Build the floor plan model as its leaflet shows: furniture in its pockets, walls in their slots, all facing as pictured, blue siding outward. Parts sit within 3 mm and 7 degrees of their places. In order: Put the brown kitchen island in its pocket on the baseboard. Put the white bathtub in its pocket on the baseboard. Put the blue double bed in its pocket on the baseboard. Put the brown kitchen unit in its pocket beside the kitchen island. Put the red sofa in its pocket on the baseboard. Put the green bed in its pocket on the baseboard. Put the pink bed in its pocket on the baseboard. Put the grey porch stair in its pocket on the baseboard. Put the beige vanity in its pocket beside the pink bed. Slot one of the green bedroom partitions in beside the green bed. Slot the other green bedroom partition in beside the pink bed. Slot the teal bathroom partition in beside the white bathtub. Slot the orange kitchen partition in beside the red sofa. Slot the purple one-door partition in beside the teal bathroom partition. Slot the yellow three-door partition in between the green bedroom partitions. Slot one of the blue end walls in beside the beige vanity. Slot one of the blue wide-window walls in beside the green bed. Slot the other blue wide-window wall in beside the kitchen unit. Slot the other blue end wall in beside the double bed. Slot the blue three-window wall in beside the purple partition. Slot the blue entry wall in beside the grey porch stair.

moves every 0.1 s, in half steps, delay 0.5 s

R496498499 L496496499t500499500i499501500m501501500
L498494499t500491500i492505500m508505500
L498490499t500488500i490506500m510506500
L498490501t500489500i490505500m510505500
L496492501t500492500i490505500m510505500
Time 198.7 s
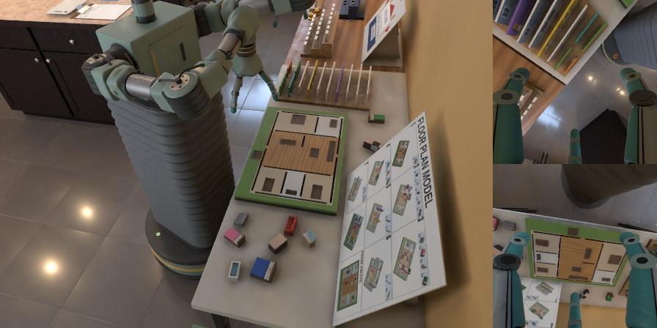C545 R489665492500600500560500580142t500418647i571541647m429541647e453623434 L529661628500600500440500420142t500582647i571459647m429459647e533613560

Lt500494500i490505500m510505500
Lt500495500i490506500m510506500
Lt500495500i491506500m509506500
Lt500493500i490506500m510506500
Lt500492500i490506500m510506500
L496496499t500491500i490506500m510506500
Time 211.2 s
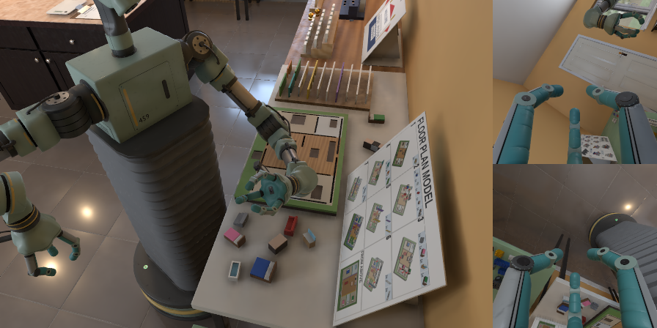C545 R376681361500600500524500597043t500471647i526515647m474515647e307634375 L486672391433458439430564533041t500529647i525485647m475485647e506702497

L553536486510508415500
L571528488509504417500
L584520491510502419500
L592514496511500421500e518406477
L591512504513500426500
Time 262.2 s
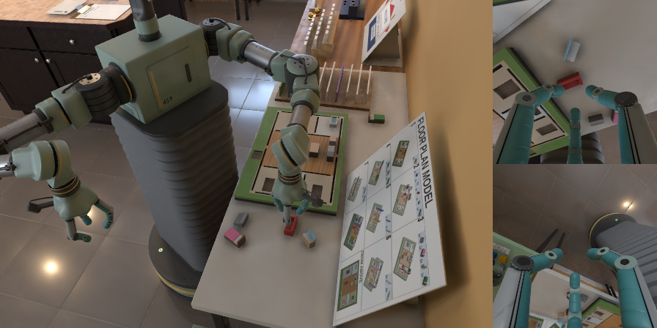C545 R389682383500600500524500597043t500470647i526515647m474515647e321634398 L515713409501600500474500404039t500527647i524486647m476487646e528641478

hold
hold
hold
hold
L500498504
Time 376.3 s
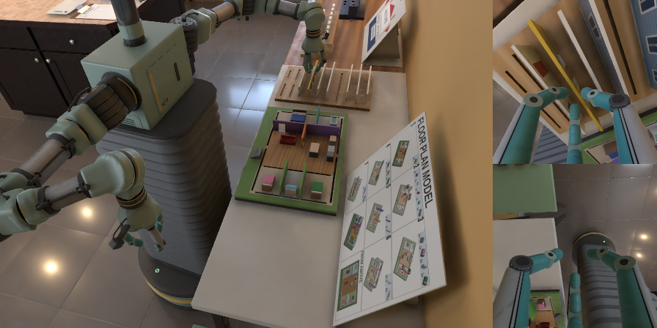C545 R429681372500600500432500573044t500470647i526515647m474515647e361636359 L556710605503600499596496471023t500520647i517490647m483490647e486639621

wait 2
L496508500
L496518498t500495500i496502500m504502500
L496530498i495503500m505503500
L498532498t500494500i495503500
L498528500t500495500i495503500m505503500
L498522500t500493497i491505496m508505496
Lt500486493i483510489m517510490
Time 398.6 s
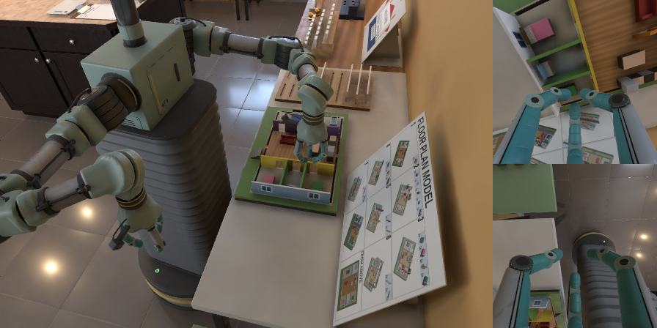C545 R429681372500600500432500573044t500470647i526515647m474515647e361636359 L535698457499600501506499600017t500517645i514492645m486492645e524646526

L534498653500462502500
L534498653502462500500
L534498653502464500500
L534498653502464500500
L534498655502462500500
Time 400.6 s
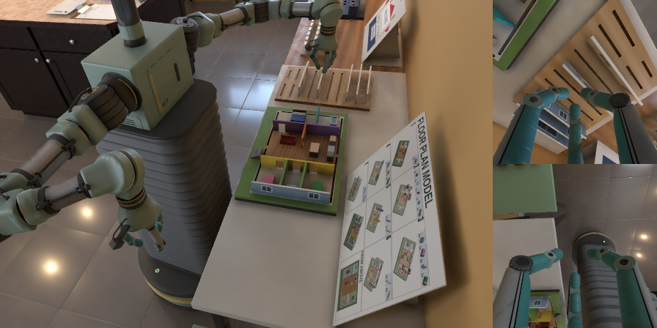C545 R429681372500600500432500573044t500470647i526515647m474515647e361636359 L565698589496600501412497547022t500519646i516491646m484491646e500644609

L498520500
hold
hold
hold
hold
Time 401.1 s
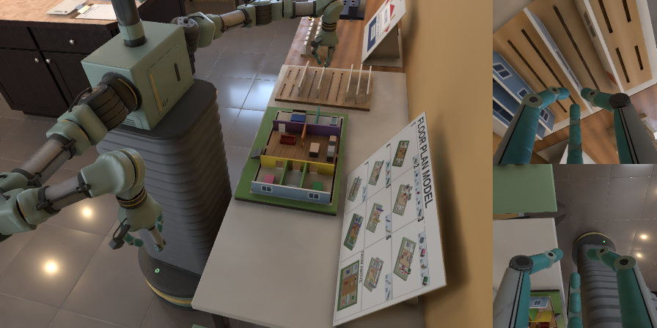C545 R429681372500600500432500573044t500470647i526515647m474515647e361636359 L569707610496600500404496529022t500519646i516491646m484491646e501646608

L496498498
L496498496
hold
hold
hold
L498508498500500502500
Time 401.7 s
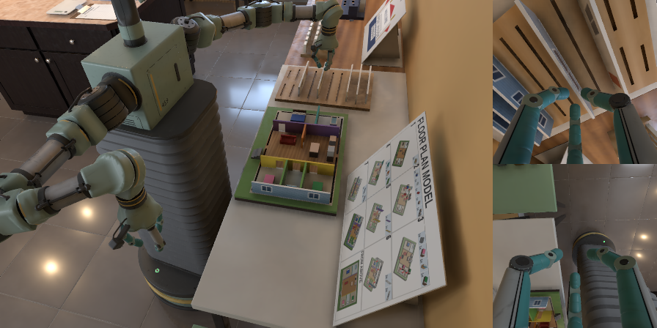C545 R429681372500600500432500573044t500470647i526515647m474515647e361636359 L569710610497600501404497529022t500519646i516491646m484491646e501648607

L498518498502500504500t500496500i497502500m503502500
L498530496t500495500i496502500m504502500
L498532496i496502500
L498528498t500495500i496502500m504502500
L496520500500500500500t500498500i498501500m502501500
L496510500t500493497i490506495m509505495
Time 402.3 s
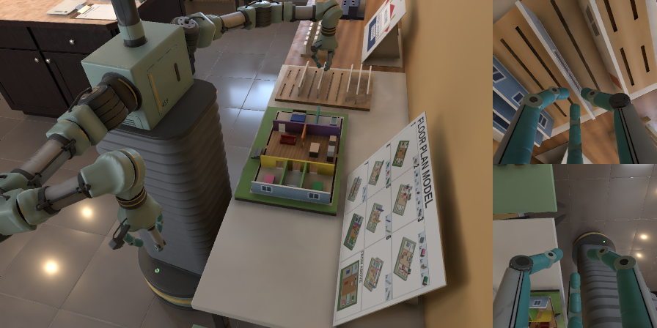C545 R429681372500600500432500573044t500470647i526515647m474515647e361636359 L569711609497600501404496529022t500519646i516491646m484491646e501648608

Lt500484490i479512485m520512486
Lt500478486i474516479m526515479
L498498500t500478486i477515480m523515481
Lt500477485i477516479m523516480
Li476516478m523516479
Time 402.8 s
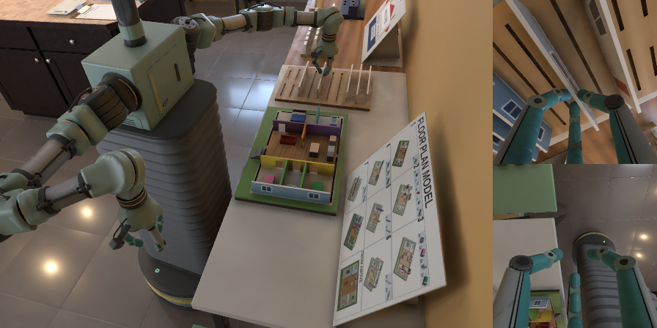C545 R429681372500600500432500573044t500470647i526515647m474515647e361636359 L569717609495600502404494529011t500513647i512493647m488493647e502651605

hold
hold
L498482500
L498468500
L498442500
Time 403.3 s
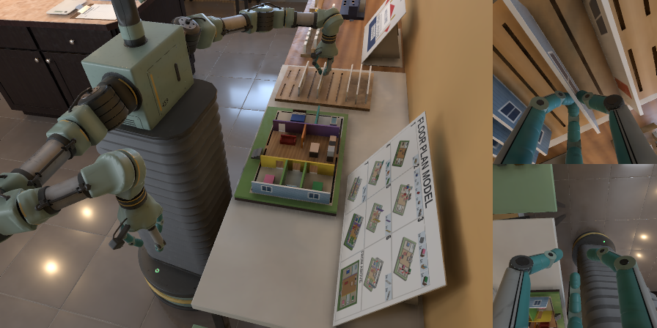C545 R429681372500600500432500573044t500470647i526515647m474515647e361636359 L569718609495600502404494529001t500511645i505495643m495495643e502651605

L496428494500504500500t500477485
L493416472500522500500
L490416440500544500500
L488432404500564500500
L485450378500574500500
L482472362500578502500
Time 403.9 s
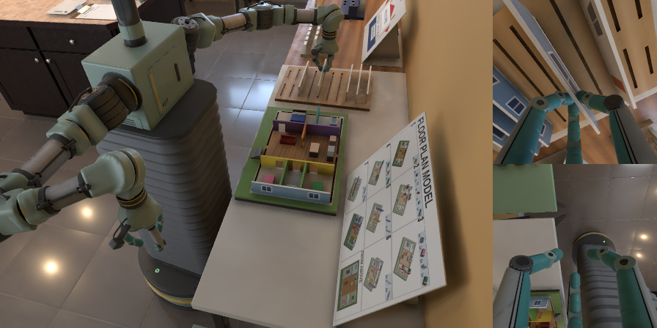C545 R429681372500600500432500573044t500470647i526515647m474515647e361636359 L569713609495600502405494529001t500511645i505495643m495495643e502649606

L482484354500580502500
L482490354500578502500
L482494354498578500500
L482494356498578500500
L482494356498578500500
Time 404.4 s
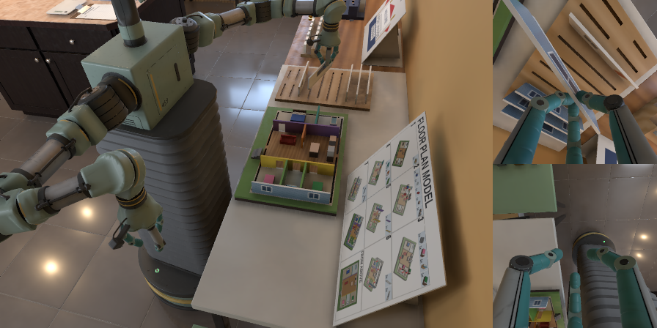C545 R429681372500600500432500573044t500470647i526515647m474515647e361636359 L568698592496600504422495562001t500511645i505495643m495495643e501643608

L482494356500578500500
L482494356500578500500
L482494356500578500500
L482494356498578502500
L482494356498578500500
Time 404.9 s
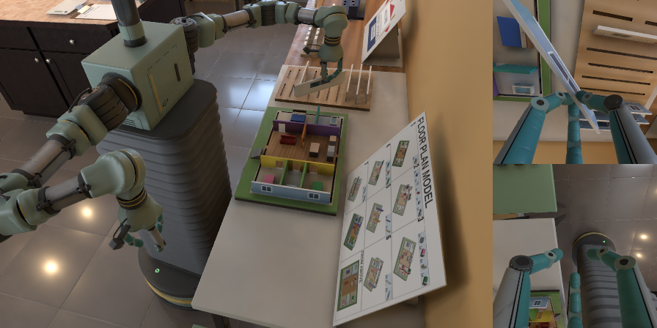C545 R429681372500600500432500573044t500470647i526515647m474515647e361636359 L564697561498600506470494595001t500511645i505495643m495495643e507643601

L482496358498578500500
L482494358498578500500
L482494358500578500500
L482494358500578500500
L482494358500578500500
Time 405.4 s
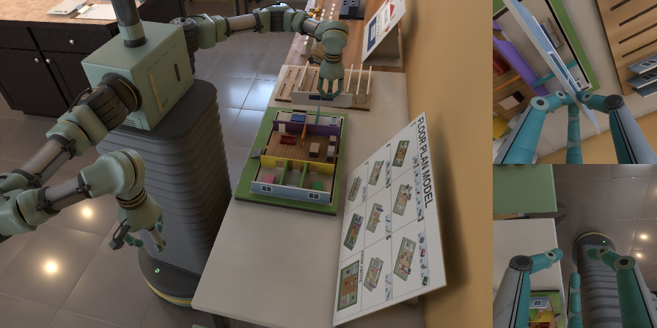C545 R429681372500600500432500573044t500470647i526515647m474515647e361636359 L561696530501600506528494596001t500511645i505495643m495495643e517643585

L482494358498578500500
L482494358498578500500
L482496358498578500500
L482496360498578498500
L484496364498576498500
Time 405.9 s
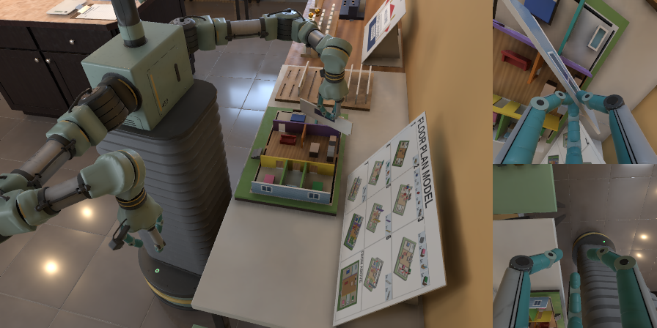C545 R429681372500600500432500573044t500470647i526515647m474515647e361636359 L558696499504600504577494564001t500511645i505495643m495495643e525641563

L483500372498572498500
L487504394500560500500
L490506422500544500500
L495504458500526500500
L496502484498512498500
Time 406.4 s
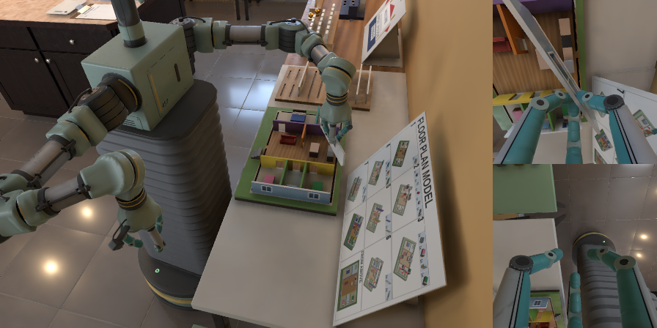C545 R429681372500600500432500573044t500470647i526515647m474515647e361636359 L555695467505600501599495511001t500511645i505495643m495495643e526637536

L498500500
hold
hold
hold
hold
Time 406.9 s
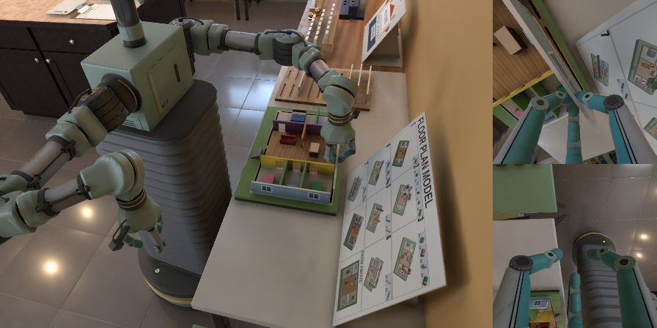C545 R429682372500600500432500573044t500470647i526515647m474515647e361636359 L553697448505600499597495475001t500511645i505495643m495495643e521636514

hold
hold
L498496506
hold
hold
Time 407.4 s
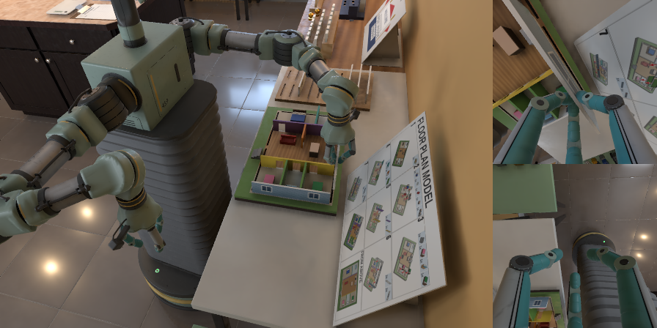C545 R429681372500600500432500573044t500470647i526515647m474515647e361636359 L553697448505600498596495474001t500511645i505495643m495495643e521637514

hold
L498500504500500504500
L500506504500502506500
L500528504500502508500
L498550504500500504500
L496568504
L496568504
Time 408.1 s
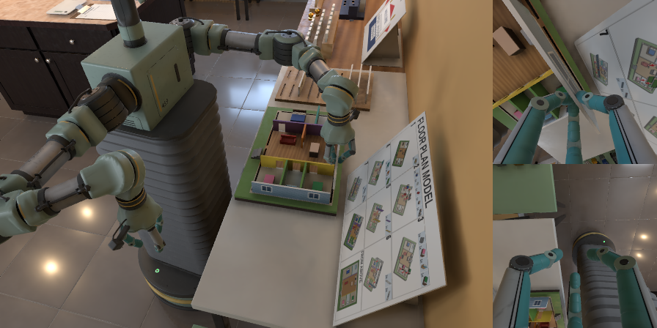C545 R429681372500600500432500573044t500470647i526515647m474515647e361636359 L553697448505600498596495474001t500511645i505495643m495495643e521637514

L496556504
L498540506498500500500
L498522508
L500508510
L498504508
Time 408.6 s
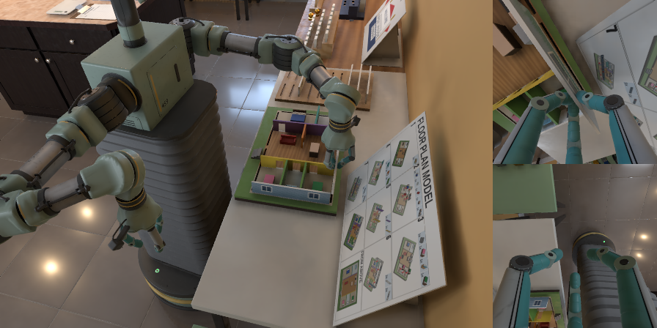C545 R429681372500600500432500573044t500470647i526515647m474515647e361636359 L553704448502600499596498474001t500511645i505495643m495495643e521641513

L498504506502500498500
L496510500506500498500
L498512500t500482489i481513484m518512485
L498510500t500494497i493505496m507505496
L498502502502500500500t500501500i501500500m499500500
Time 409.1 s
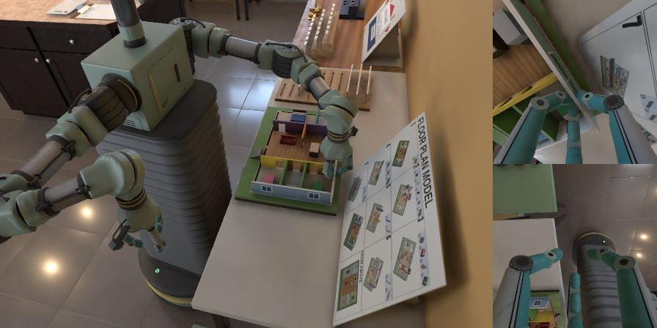C545 R429681372500600500432500573044t500470647i526515647m474515647e361636359 L553713449501600498597498474001t500511645i505495643m495495643e520647513

L498498502t500502500i502499500m498499500
Lt500503500i503498500m497498500
Lt500503500i503498500m497498500
Lt500508500i509496501m492497501
Lt500507501i509496502m491497503
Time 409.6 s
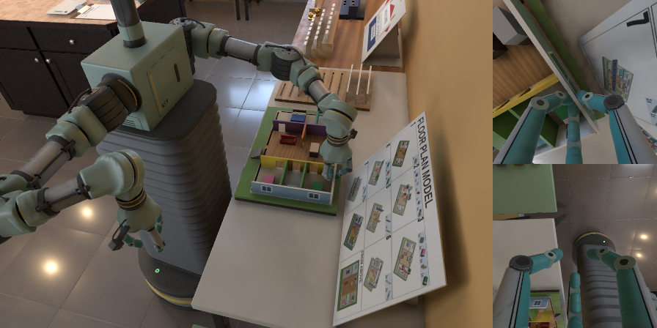C545 R429682372500600500432500573044t500470647i526515647m474515647e361636359 L553716449502600501597498474002t500511645i505495643m495494643e519648511

Li508497502m492497503
Li505499502m495498502
Lm497499501
Lt500501500
Li501500500
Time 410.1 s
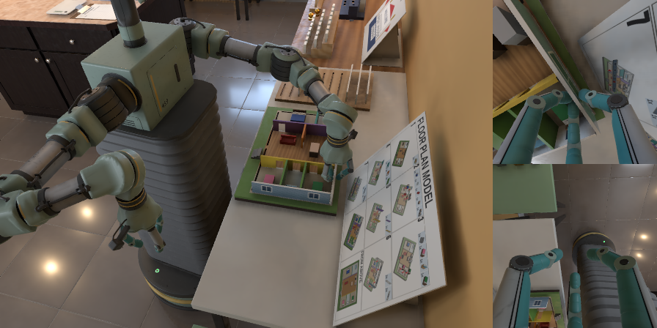C545 R429681372500600500432500573044t500470647i526515647m474515647e361636359 L553716448502600502597498474013t500517646i510492644m490492644e519648510

hold
hold
L498486504
L498476504
L498462504
L498456502t500497500i498501500m502501500
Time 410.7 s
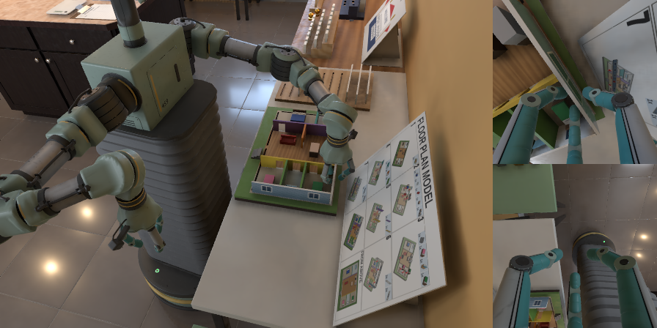C545 R429681372500600500432500573044t500470647i526515647m474515647e361636359 L553716448502600501597498474028t500522646i519489646m481489646e519648510

L498456502t500495498i493504497m507504497
L498460502t500498500i498501500m502501500
L496474504t500494497i492505496m508505496
Lt500501501i502499501m498499501
Lt500496499i495503498m506503498
Lt500503502i504497502m496497502
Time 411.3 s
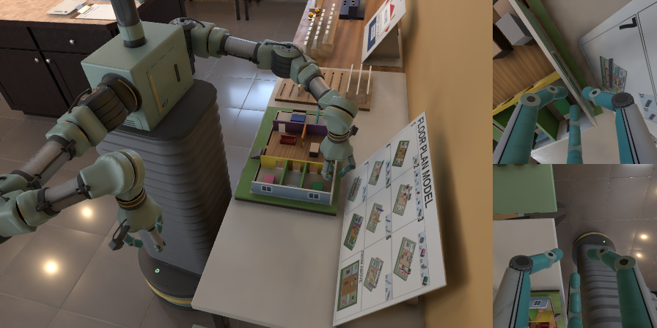C545 R429681372500600500432500573044t500470647i526515647m474515647e361636359 L553711449502600501597498474027t500522646i519489646m481489647e520645511

Li503498502
hold
B498506496
B496518489
B492532480
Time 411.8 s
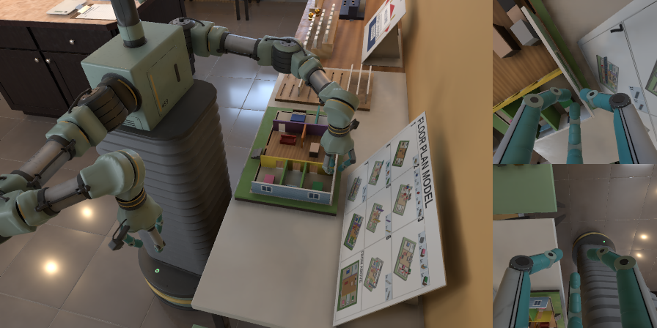C545 R429681372500600500432500573044t500470647i526515647m474515647e361636359 L553706449502600501597498474017t500518645i514492645m487492645e520641511

B490544473
B487554466
B486562462
B485566459
B486567458
